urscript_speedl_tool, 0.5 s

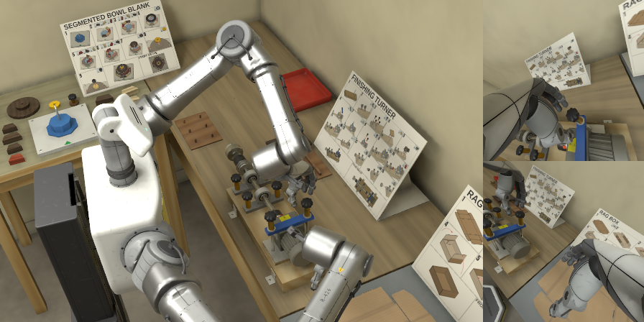R 104 1245 968, -24 97 6, 75 14 65, 89, tips 10 -2 134, 25 104 136, 6 104 135, -12 104 131. L 57 1253 1242, 0 100 -1, -60 0 -80, 46, tips 13 -19 134, 26 -82 136, 6 -82 136, -11 -43 71. Base. Camera 1492, -6 66 74, 100 9 0

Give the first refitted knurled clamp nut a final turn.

speedl(in_tool([0.000, 0.000, 0.000, 0.00, 0.00, 0.00]), a=5) # right
rq_move(36) # right
set_thumb([0.000, 0.000, 0.000]) # right
set_index([0.000, 0.000, 0.000]) # right
set_middle([0.000, 0.000, 0.000]) # right
set_ring([0.000, 0.000, 0.000]) # right
speedl(in_tool([-0.036, 0.051, -0.001, -0.01, 0.00, -1.72]), a=5) # left
rq_move(141) # left
set_thumb([0.000, 0.000, 0.000]) # left
set_index([0.000, 0.000, 0.000]) # left
set_middle([0.000, 0.000, 0.000]) # left
set_ring([0.000, 0.000, 0.000]) # left
set_base([0.000, 0.000, 0.000])
